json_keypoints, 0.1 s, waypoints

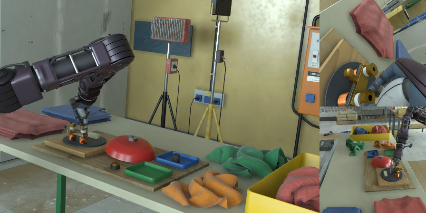R 497 -52 106, 24 -8 -97, 31 95 0, 10, tips 13 23 104, 12 54 106, 6 38 53, -9 36 47, -18 35 43. Base. Camera -645 -1061 505, 84 51 -20, 53 -84 7
{"arm": {"points": [467.9, -41.9, 222.1, 492.3, -66.2, 106.2, 501.6, -37.4, 106.1], "thumb": [12.9, 23.1, 104.4], "index": [12.5, 54.3, 106.1], "middle": [5.5, 37.6, 52.8], "ring": [-8.7, 36.2, 47.3], "little": [-18.3, 35.1, 42.7]}, "base": [0.0, 0.0, 0.000]}

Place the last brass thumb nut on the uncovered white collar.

{"arm": {"points": [479.9, -26.4, 222.1, 489.7, -57.9, 106.2, 505.8, -46.1, 106.1], "thumb": [14.4, 37.9, 99.5], "index": [15.9, 36.5, 99.6], "middle": [5.5, 37.7, 52.7], "ring": [-8.0, 34.8, 47.9], "little": [-18.0, 35.1, 42.7]}, "base": [0.3, -0.1, 0.000]}
